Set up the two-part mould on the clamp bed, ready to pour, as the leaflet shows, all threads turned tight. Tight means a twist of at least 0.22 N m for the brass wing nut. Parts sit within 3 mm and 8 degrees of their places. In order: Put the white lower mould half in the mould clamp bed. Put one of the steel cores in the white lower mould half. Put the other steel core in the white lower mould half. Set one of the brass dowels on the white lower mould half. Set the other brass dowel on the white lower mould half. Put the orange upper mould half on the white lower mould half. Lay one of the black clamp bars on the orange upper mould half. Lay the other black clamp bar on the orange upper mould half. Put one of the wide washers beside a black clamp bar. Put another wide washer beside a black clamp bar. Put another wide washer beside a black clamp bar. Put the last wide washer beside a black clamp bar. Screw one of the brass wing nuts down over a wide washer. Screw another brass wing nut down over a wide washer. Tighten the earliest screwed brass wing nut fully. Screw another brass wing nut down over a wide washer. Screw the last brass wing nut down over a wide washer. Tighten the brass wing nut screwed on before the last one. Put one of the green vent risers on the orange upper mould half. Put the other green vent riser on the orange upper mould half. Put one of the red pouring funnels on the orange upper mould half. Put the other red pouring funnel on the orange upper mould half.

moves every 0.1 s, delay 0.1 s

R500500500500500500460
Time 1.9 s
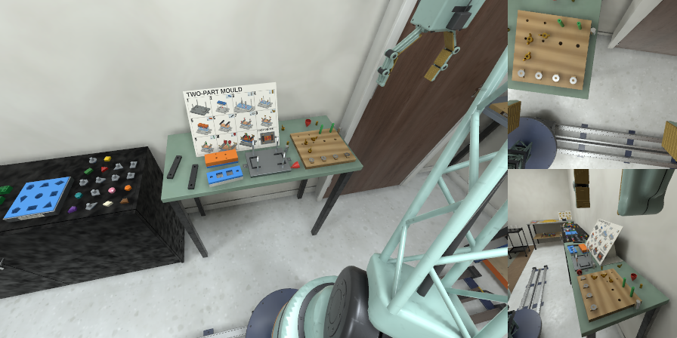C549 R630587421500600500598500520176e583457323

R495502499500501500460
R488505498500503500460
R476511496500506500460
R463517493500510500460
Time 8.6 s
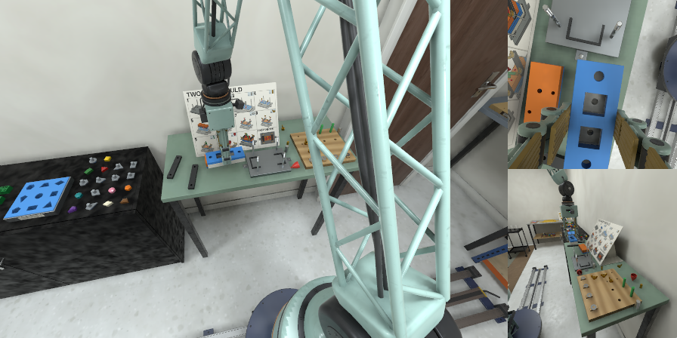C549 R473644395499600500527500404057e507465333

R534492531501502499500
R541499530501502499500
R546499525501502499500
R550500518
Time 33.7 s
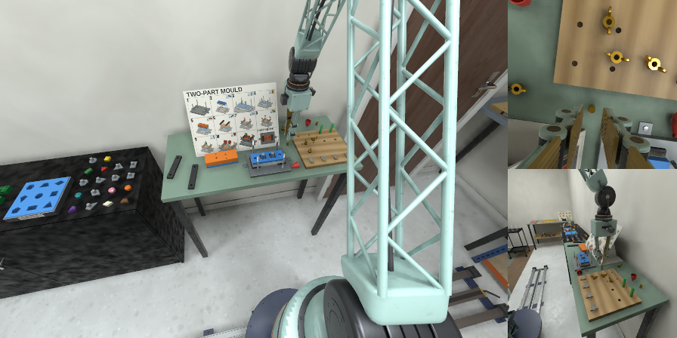C549 R544663444500600500520500402026e546486370

R501519502
R501525501
R500523500
R499513500
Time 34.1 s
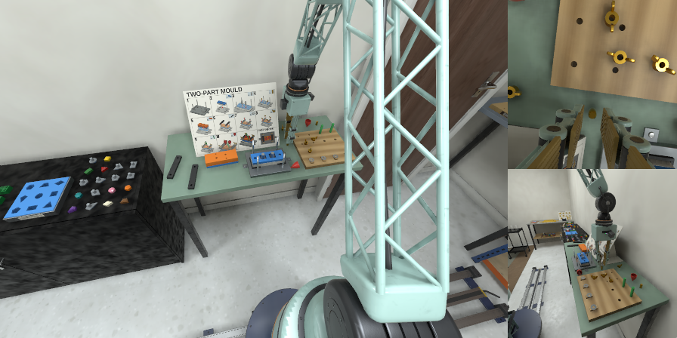C549 R544670444500600499520499402026e546491375

R500504500
hold
hold
R500500500500500500474
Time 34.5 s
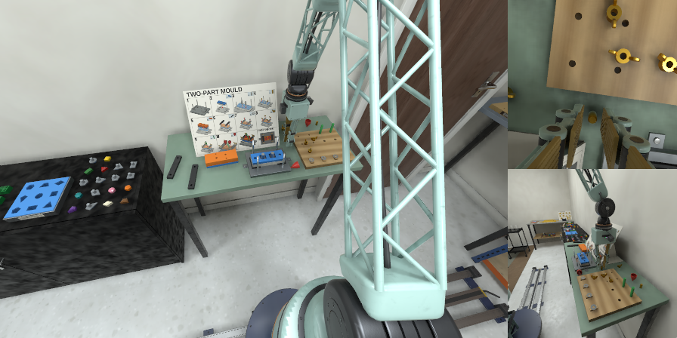C549 R544673444500600500520500402026e546493376

hold
hold
hold
hold
hold
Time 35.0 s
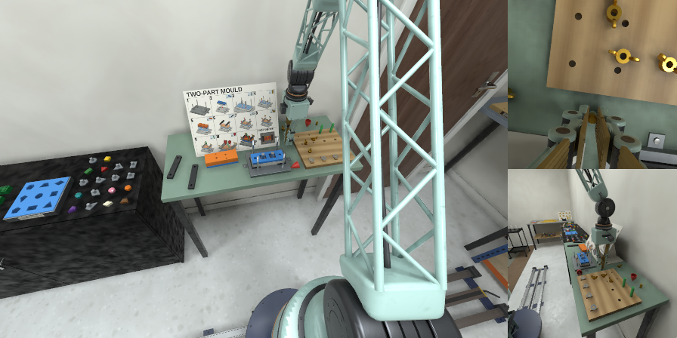C549 R544673445500600500520500402011e546493376

hold
hold
R500492500
R499482499
R498467498
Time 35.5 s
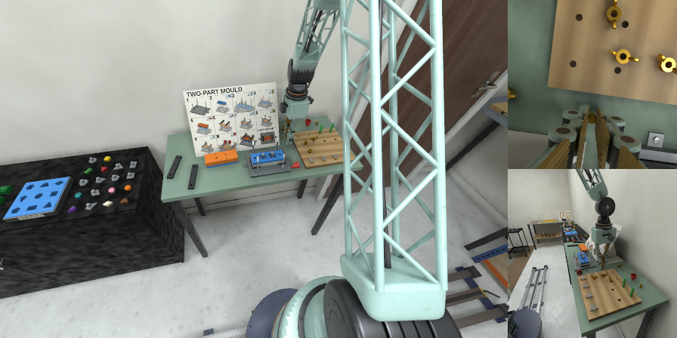C549 R544671444500600500520500402010e546492376

R495456497
R490450492
R485453488
R479461484
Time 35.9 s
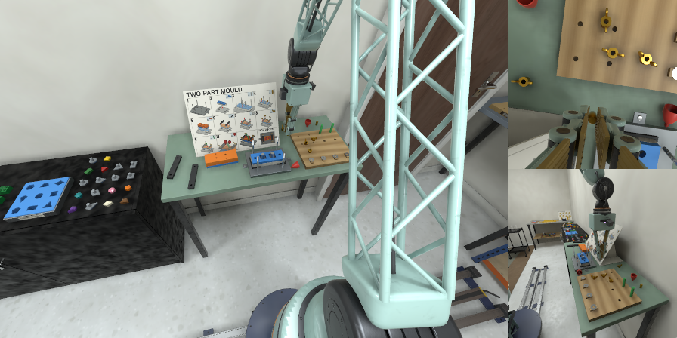C549 R541652442500600501520501402010e545481365

R474468479
R468478474
R463486470
R460495467
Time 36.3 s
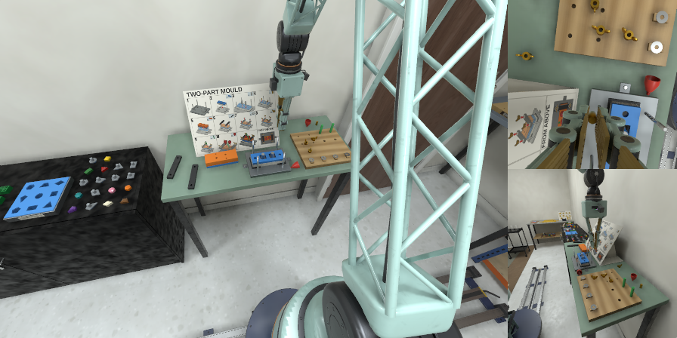C549 R529640432500600501520501402010e539471352

R459502466
R459510468499500501500
R462517470
R468526475
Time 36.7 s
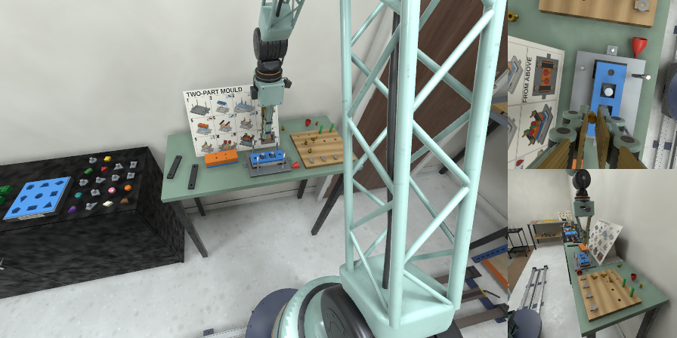C549 R511642418501600501520501402010e529466344

R476534481
R486536489
R494533494
R499523498
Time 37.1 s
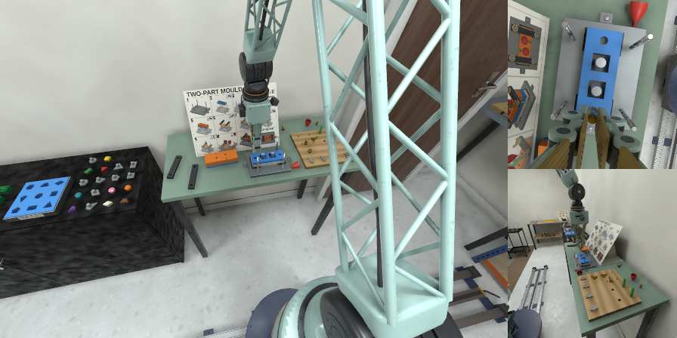C549 R502655411501600500520500402010e521471349

R500513500
R500505499
hold
R500501500
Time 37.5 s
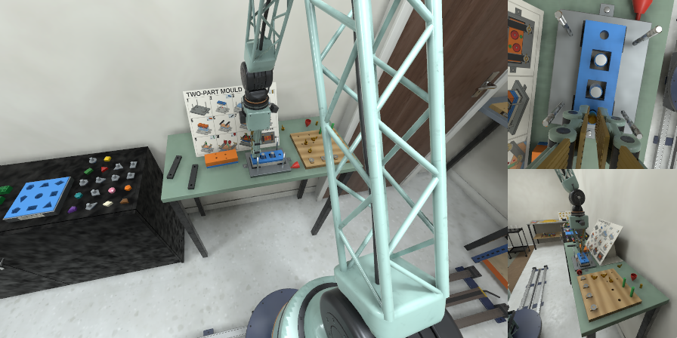C549 R502661411500600500520500402010e520474353

hold
hold
hold
hold
R500501500
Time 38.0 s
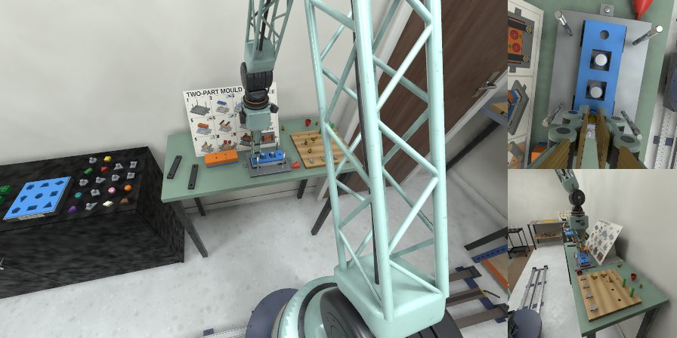C549 R502661411500600500520500402010e520475353

R500503500
R500504500
R500505500
R500505500
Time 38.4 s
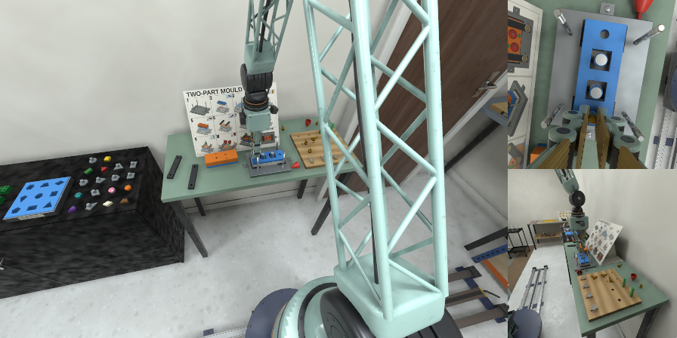C549 R502662411500600500520500402010e520475354

R500505500
R500507500
R500508500
R500509500
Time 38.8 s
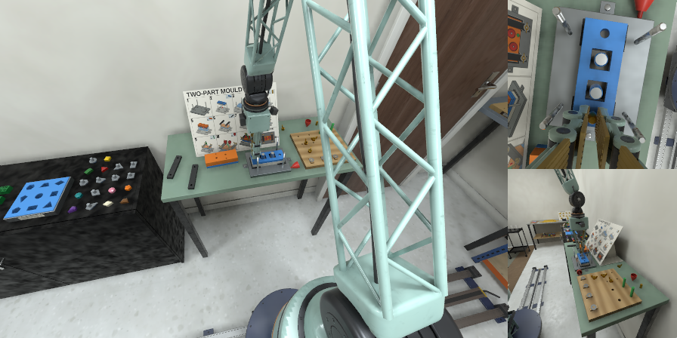C549 R502663411500600500520500402010e519476355

R500509500
R500509500
R500509500
R500509500
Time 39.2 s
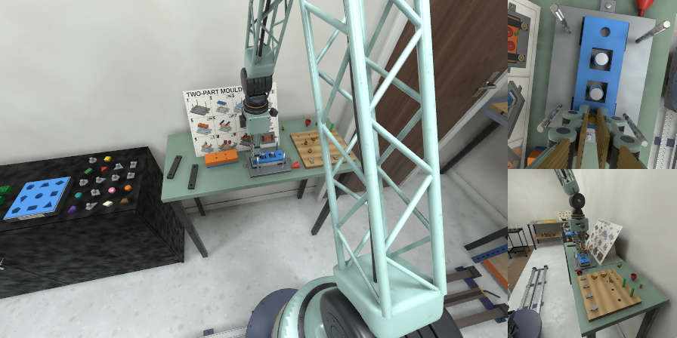C549 R502665411500600500520500402010e519477356

R500510500
hold
hold
R500504500
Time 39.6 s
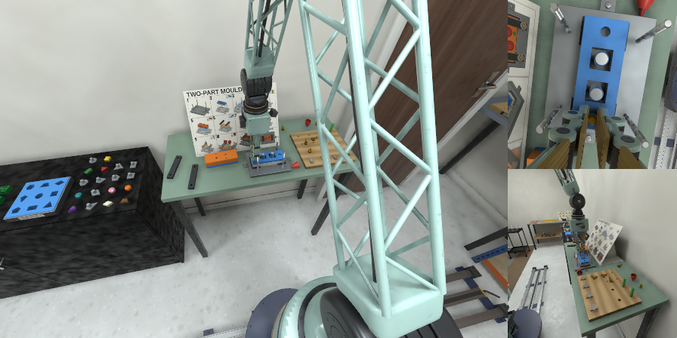C549 R502665411500600500520500402010e519478357

R500501500500500500511
R500500500
hold
hold
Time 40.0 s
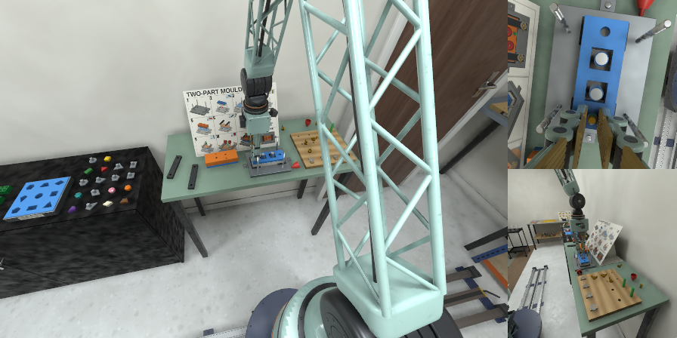C549 R502665411500600500520500402021e519477356

R500498500
R500483500
R500467500
R502466501
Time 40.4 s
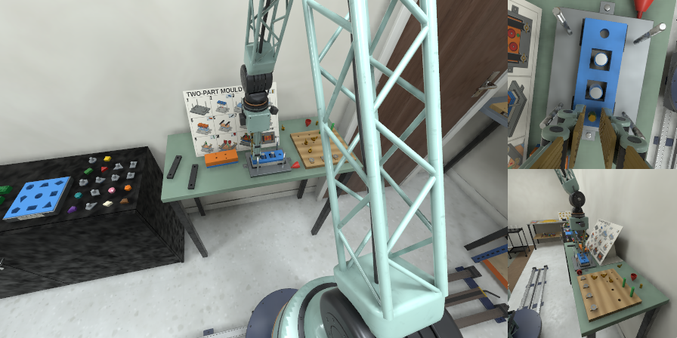C549 R502660411500600500520500402022e520476354

R506477504500500500505
R518481511
R531479518
R541483524
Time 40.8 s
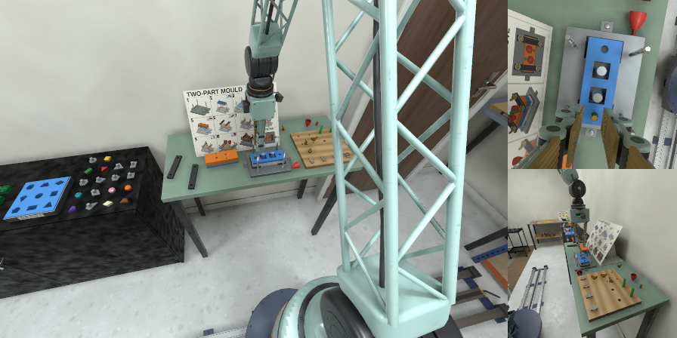C549 R508649414500600501520501402027e524469347

R545491527
R546497528
R547499529
R547500529
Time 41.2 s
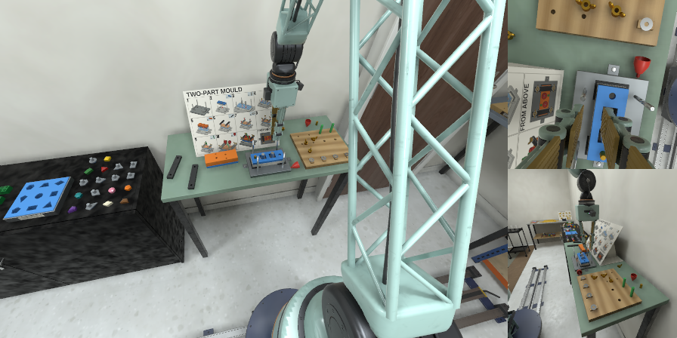C549 R527645426499600500520500402027e536469350

R546500531
R544501532
R543501534
R542501536
